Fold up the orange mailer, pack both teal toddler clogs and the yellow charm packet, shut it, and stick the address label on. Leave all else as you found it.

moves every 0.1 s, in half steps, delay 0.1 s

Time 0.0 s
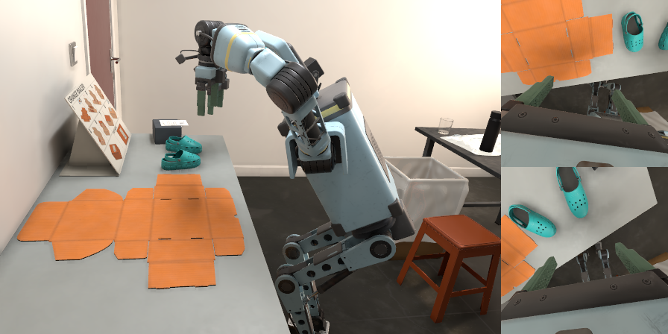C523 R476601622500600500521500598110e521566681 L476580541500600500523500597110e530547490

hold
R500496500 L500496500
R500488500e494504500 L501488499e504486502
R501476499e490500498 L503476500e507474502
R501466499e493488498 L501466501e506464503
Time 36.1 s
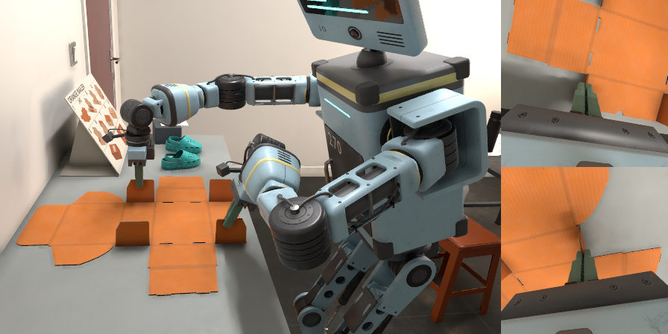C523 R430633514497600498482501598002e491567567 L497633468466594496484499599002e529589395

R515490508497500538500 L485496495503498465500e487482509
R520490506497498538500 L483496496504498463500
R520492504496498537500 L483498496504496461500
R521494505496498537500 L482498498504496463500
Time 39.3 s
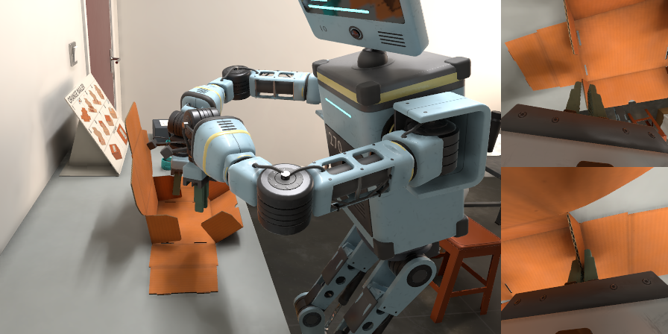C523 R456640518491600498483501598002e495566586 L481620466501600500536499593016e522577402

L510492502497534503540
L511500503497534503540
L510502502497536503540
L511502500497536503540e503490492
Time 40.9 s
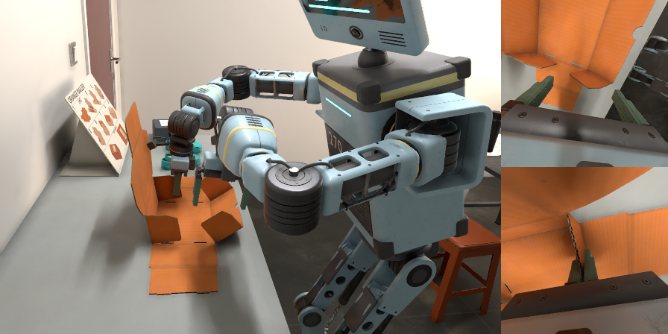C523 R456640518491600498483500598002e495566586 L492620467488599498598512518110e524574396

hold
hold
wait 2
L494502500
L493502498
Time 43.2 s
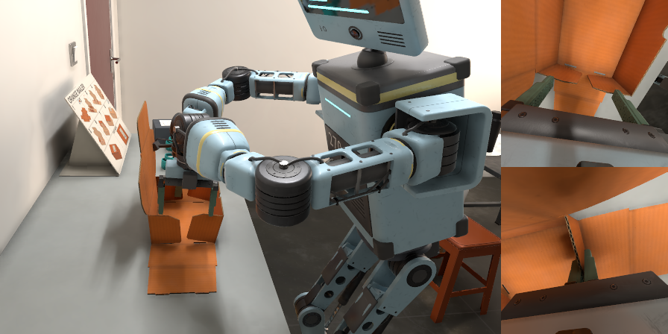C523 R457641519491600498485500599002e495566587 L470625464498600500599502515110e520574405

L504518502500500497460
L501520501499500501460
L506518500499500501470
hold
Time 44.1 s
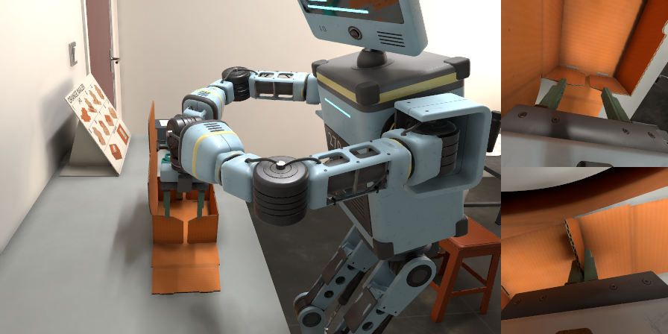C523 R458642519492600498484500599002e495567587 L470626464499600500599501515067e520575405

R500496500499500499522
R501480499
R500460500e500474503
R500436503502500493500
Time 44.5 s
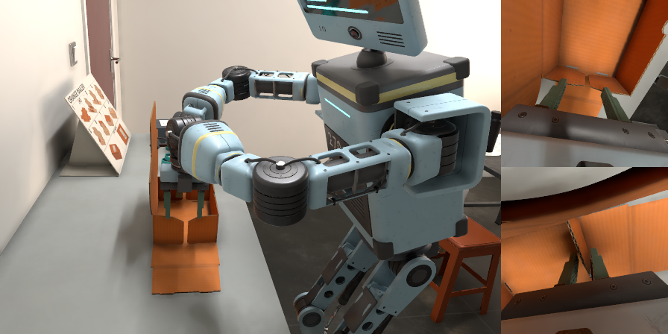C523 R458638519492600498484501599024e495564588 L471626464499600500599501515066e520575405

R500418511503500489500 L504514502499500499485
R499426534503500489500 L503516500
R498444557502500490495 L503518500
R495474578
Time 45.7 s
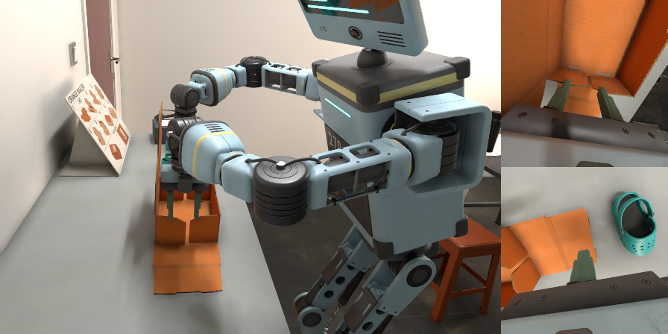C523 R455633563500600501484499599000e510562614 L470627464498600499599502515051e520575405

R491574549504500502500 L506516500502500496500
R495562529503500500500
R498546507
R499524496
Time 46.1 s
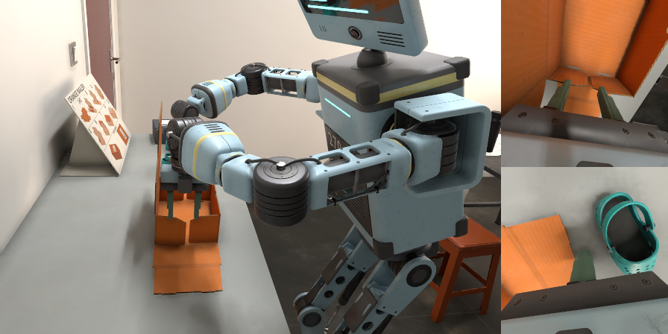C523 R454647570500600503484497599000e510567614 L470627464498600500599502515051e520575405

R499508499
hold
hold
R500504492
R501504483500498500500e493494493 L504516502499500499500
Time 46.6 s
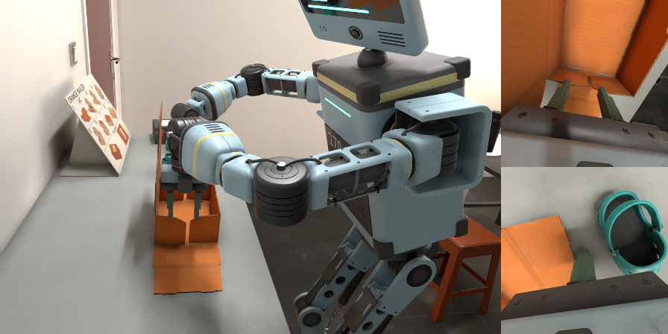C523 R454647569500600503484497599000e510567614 L470627464498600500599502515051e520575405

R502502479
R502500479
R501492486 L506516500500500500500
R500478492
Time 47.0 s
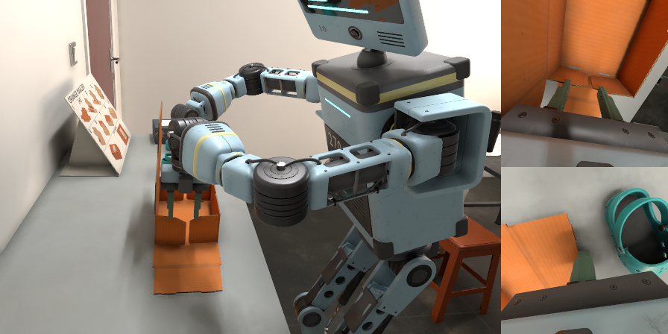C523 R455647567500600504483496599000e509566613 L470627464496600499599504515050e520575404

R500462489497500500500 L506516500
R502452485494500500500
R504446478493500498500
R503444470
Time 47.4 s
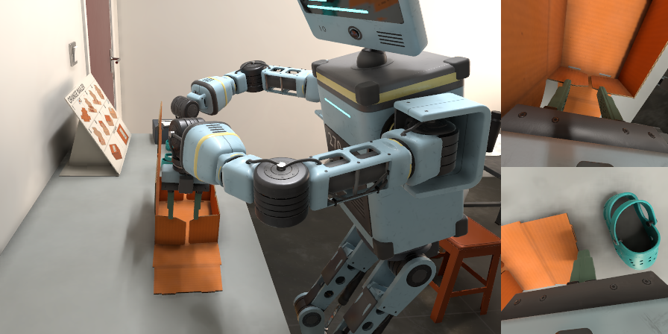C523 R455637565500600501483499599000e510563614 L470627464496600499599504515050e521575404

R504446461496500498500
R506450454
R506462459e491480487
R504482478
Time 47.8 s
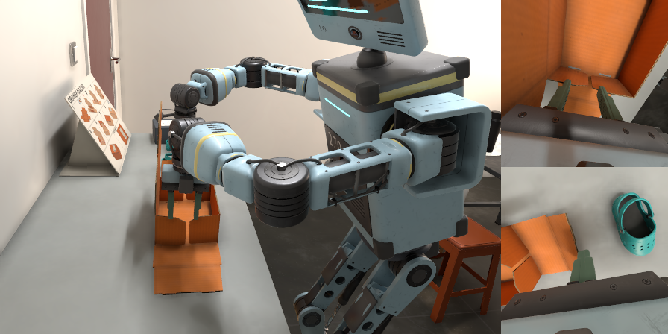C523 R456627557500600500483500599000e508559612 L470627464496600499599504516050e521575404

R496522517
R491560552
R489582559497500500500
R492584545
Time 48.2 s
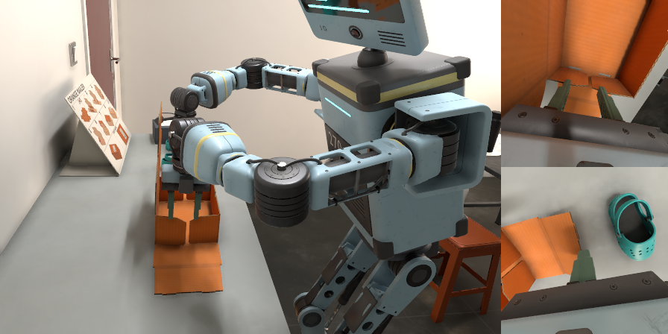C523 R455637565501600499483501599000e510564615 L470627464496600499599504516050e521575404

R496562522496500498500
R499536501494500500500
R502514487493500501500e500502500
R502504482490500498500e501498501
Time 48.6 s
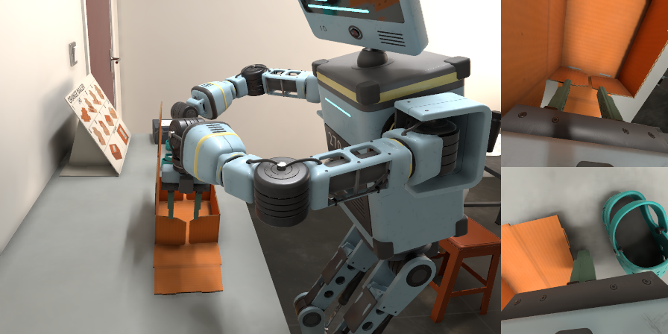C523 R455647567501600495483505598000e511567615 L470627464496600500599504516050e521575404

R502494485480500496500e509502510
R502484487469500493510e518504519
R502472487463500493500
R501462486465500494532
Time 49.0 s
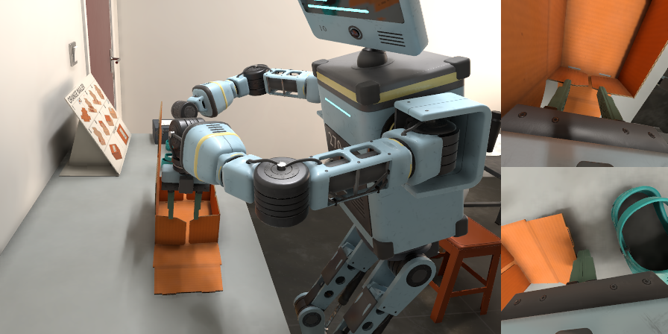C523 R455643564505597475484526595009e514568619 L470627464496600499599504516050e521575404

R502452476469500496500
R504446466472500496531
R504444461480500496500
R506448459489500497500
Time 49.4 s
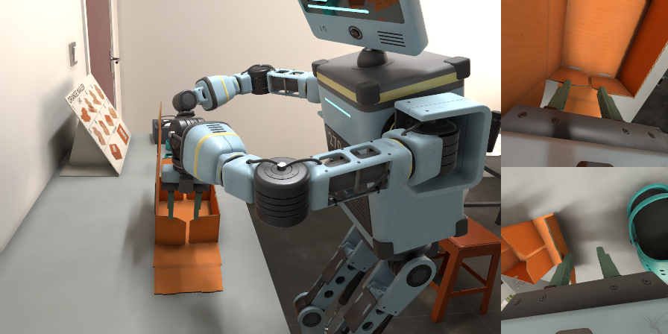C523 R456631558508589456485545588053e517567621 L470627464496600499599504516051e521575404

R504468472
R500490489
hold
hold
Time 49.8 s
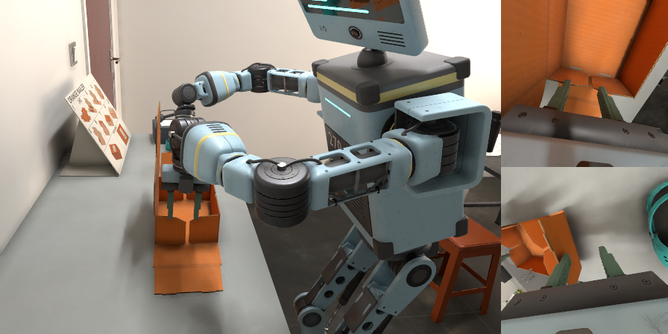C523 R457627555508588454485547587053e516566621 L470627464496600499599504516051e521575404

R504484469492500500523
R510468437483500496527e489494491
R513470414482500495500e482496484
R514484409483500496500e480506478
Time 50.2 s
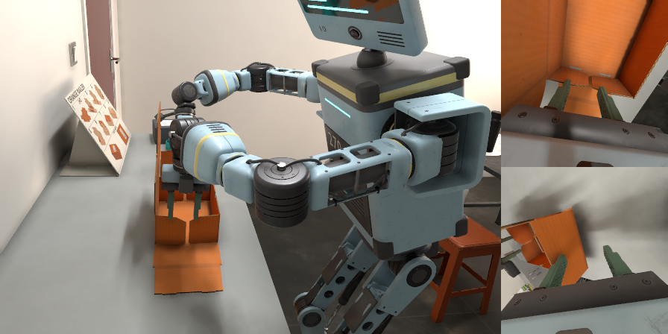C523 R459622543510583446486555582080e514566619 L470627464496600499599504516050e520575404

R512512416486500499500e480516475
R512534427492500500500
R513530431506500500500
R513510428521500502500
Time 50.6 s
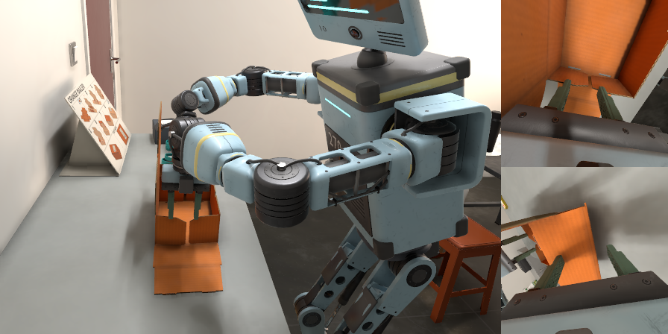C523 R462626526510581442486559579080e509569612 L470627464496600499599504516050e521575404

R512500427531500504500
R511502433535500506497e451462426
R509514459537498502500
R509526489536498494487
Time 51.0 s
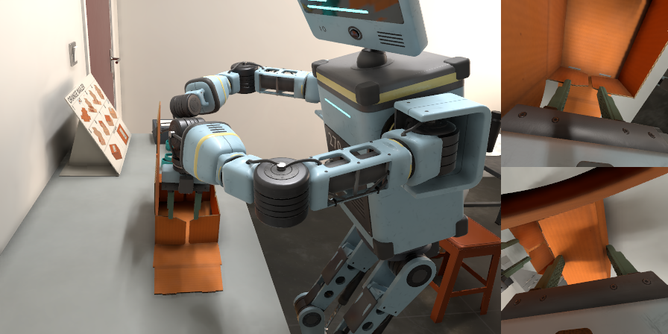C523 R464626513508593464485537592077e499562598 L470627464496600500599504516051e520575404

R514540509533498491500
R521552516533498491486
R519554521533498491500
R520550519532496490490
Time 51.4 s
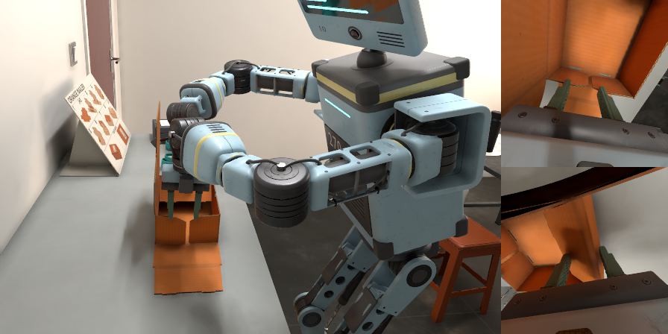C523 R467636516514598488485514598053e495562588 L470627464496600499599504516051e521575404

R512540519526496493489
R504530516519496497478
R499516514
R498502510503500500471
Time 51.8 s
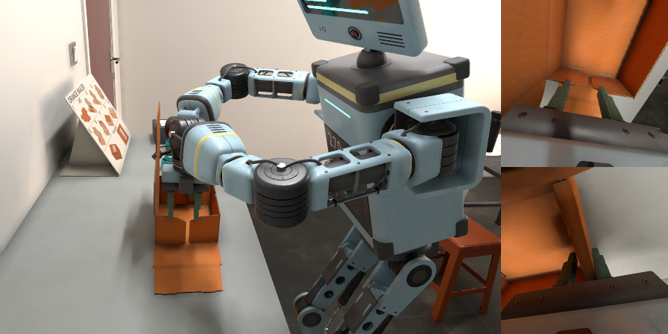C523 R469642519517598503483501598022e493564583 L470627464496600500599504515051e521575404

R498496507
R498494504e501490501
Re500490500
R497498500500500500497
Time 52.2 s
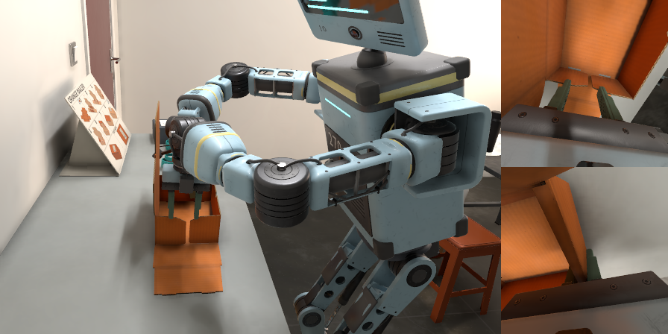C523 R469641520517598504483499598009e494563583 L471627464496600500599504515050e521575404

R497506500
R497512500
R499520501
R499528501500500500508
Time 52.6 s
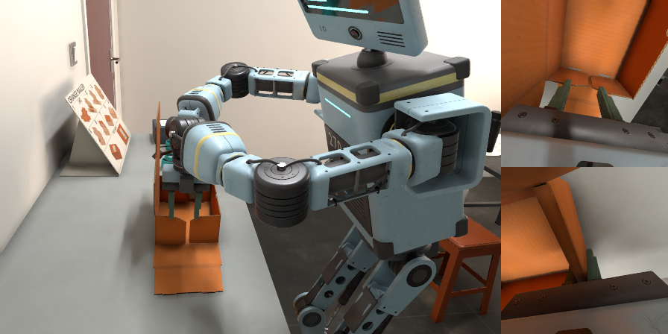C523 R469642520517598503483500598009e494563583 L471627464496600500599504515050e521575404

R499538501
R499534501
R501530501
R503532503
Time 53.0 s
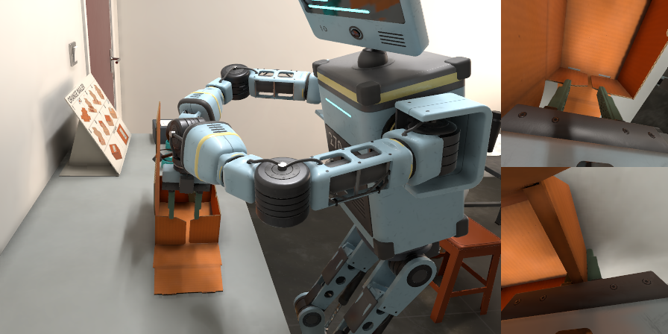C523 R468645520514599502483500598010e494565583 L471627464496600500599504515050e521575404

hold
hold
hold
hold
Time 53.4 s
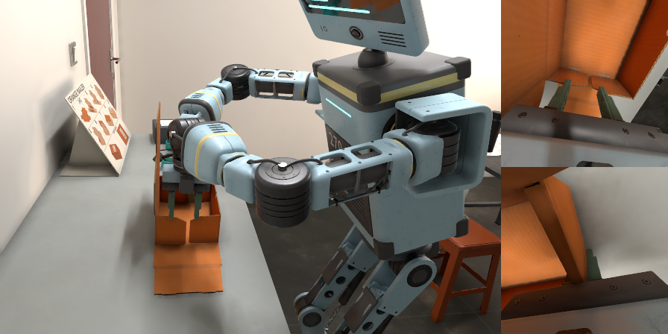C523 R468645520513599502482500598009e494565583 L471627464496600500599504515050e521575404

hold
L507492502500498494500
L511472500500494492500
L509470486500482494500
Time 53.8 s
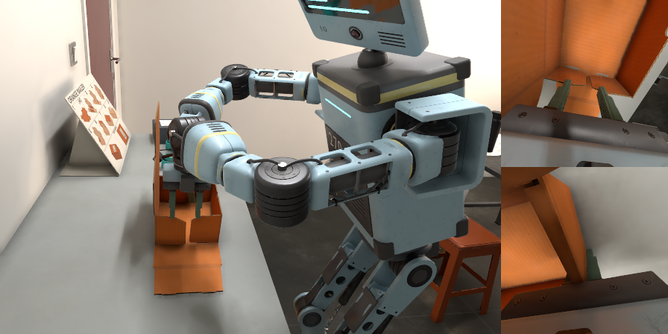C523 R468645520513599502482500598009e494565583 L472624464499600500598501518051e520574404

L507482466500470497493
L506492456501464499500
L505496455500462500489
L506496456499462499500e518494467
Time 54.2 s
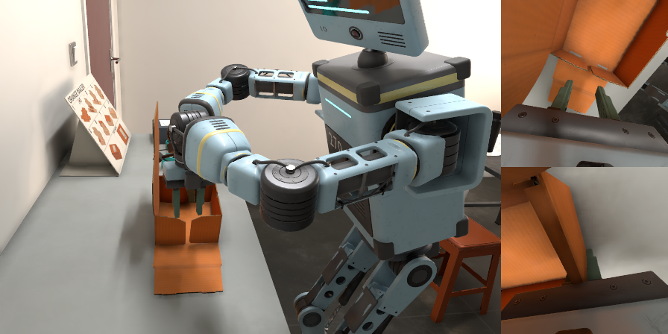C523 R468645520513599502482500598009e494565583 L474621455500600500591501542036e524574397

R507526502 L506496456500464500492e520492465
R507516502 L506498456500464500500
R507506502 L506504456500464500493
L505504458500464500500
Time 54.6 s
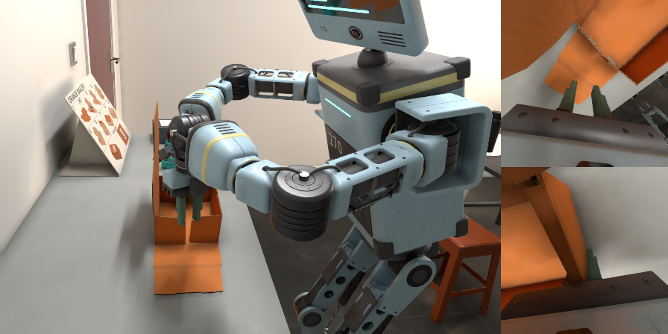C523 R468645520514599502483500598010e494565583 L476621446500600500575500566021e528573390

R504506502 L505506458500464500492
L507510458499462499500
L507516458499462499495
L506518459500464500500
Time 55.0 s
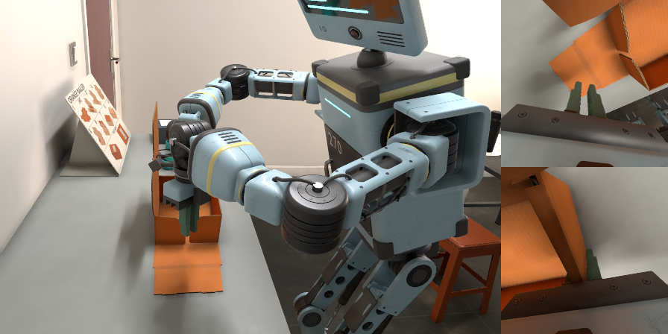C523 R468645520515599502483500598009e494565583 L478622436500600499553501585006e533575384

L506518459500464500494
L505520458500464500500
L506524459500464500500
L506528462500464500500e522506480
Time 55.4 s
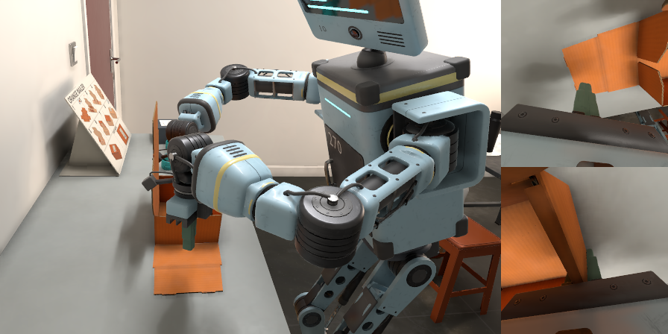C523 R468645520515599502483500598009e494565583 L479626427500600500527500596000e538577379

L506532462499464499500
L504540463499462499500
L504550466497464500500
L506562468496464501500
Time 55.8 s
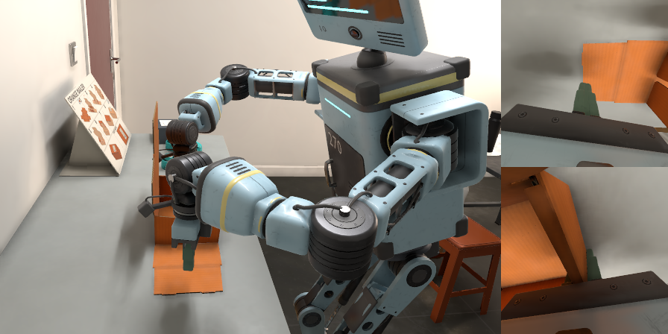C523 R468645520515599502483500598009e494565583 L480635419500600499499501600000e542580376

L505568471494466500500
L502560485497480500500
L500546497
L500526503
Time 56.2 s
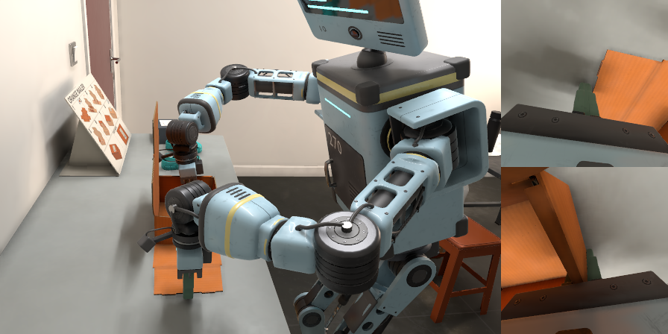C523 R468645520515599502483500598009e494565583 L481647415501600497483503598000e545585376

L499510501500500500500
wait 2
L498506507
L498506513
L495504518
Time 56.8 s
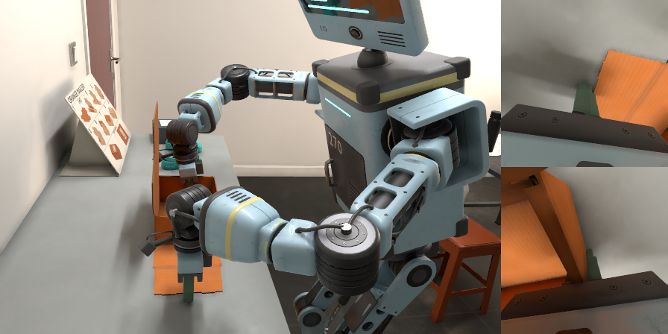C523 R468645520515599502483500598009e494565583 L481647415501600496482504598000e544586376

L495502521
L498494515
L500482508e496486498
L497464508503502500500
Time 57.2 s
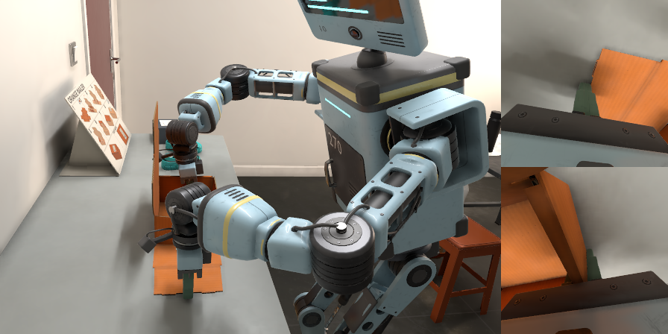C523 R468645520515599503483500598009e494565583 L480646418501600496483504598000e543585377

L497452514506502500500
L495446524507502502500
L493444531
L491444541504500502500
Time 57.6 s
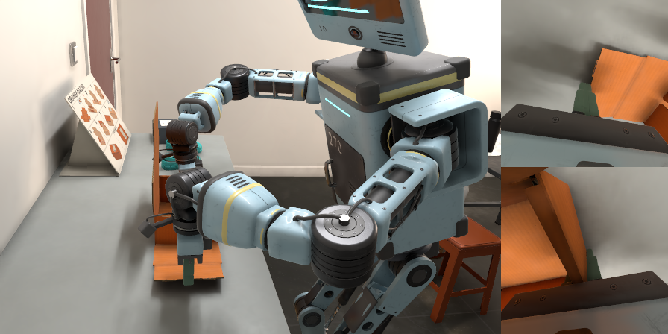C523 R468645520515599503483500598009e494565583 L480636420500600498483502599000e542581377

L491448546
L493464539
L495482521
L502522482
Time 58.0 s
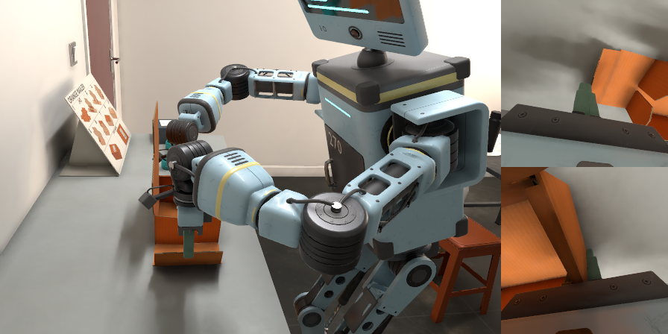C523 R468645520515599503483500598009e494565583 L479627428500600499483501599000e538578380

L508560447
L510584440503500500500e538524473
L508584455506502500500e532524482
L505562476e519520491
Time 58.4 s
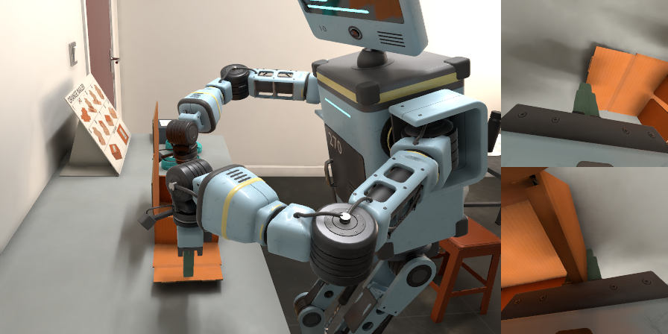C523 R468645520515599503483500599009e494565583 L480640418500600501483499599000e545583375

L500536497504500502500
L498516513507500502500
L496504517510500502500
L495494515520500504500
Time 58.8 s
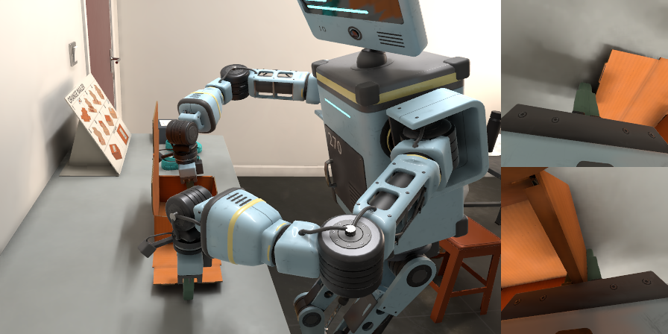C523 R468645520515599502483500599009e494565583 L480647418499600506484494598000e546586375

L497486511531500504510
L498474510535500506500
L497460514535500506531
L495452524532500506500
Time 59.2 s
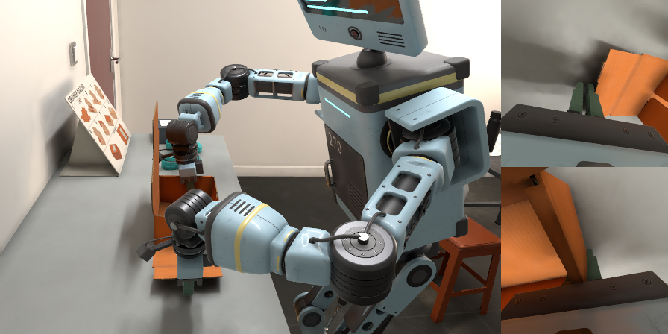C523 R468645520515599503483500599009e494565583 L480642420495596528484472595016e552586371

L493446531528500504531
L491444538520500504500
L491450541513500502500
L493470528
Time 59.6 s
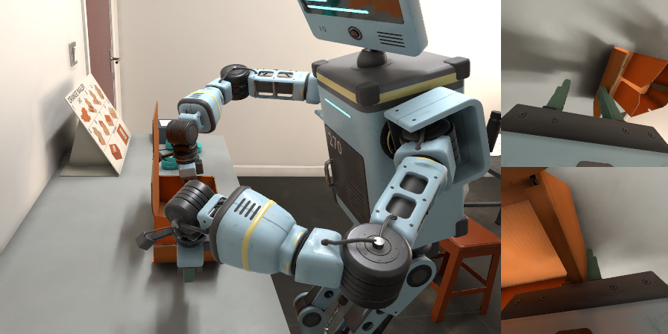C523 R468645520515599503483500599009e494565583 L479630427493589545485454588054e552585370

L497490511
hold
hold
L492484529507500502522e491496505
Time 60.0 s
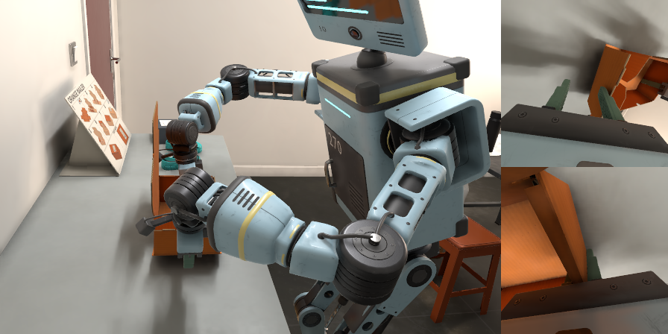C523 R468645520515599502483500599009e494565583 L478627430493588546485453587054e551585371

L486470562515500502526e478498515
L482472584517500504500
L482484593517500504500
L482510584514500503500
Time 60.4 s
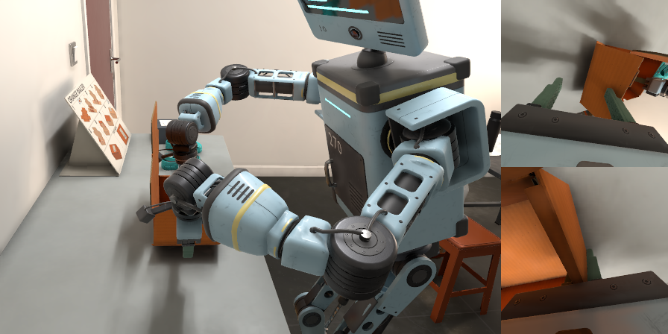C523 R468645520515599502483500599009e494565583 L476622444491583555487444582080e545586376

L486534573508500500500
L487530569493500498500
L486510573479500498500
L486498573471500495500
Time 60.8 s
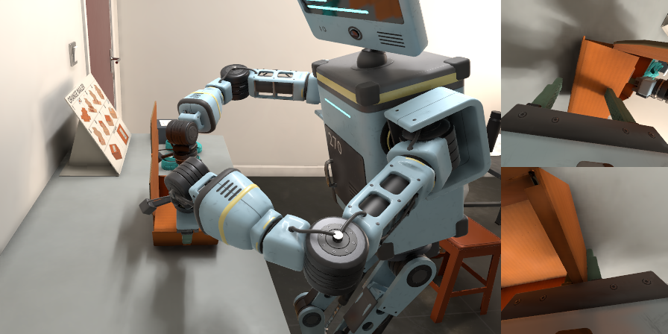C523 R468645520515599503483500599009e494565583 L473626460491582556487443581080e537589385

L489502567466500493497e432464571
L497512541468500489500
L507526513470502485489
L516540496470502482500
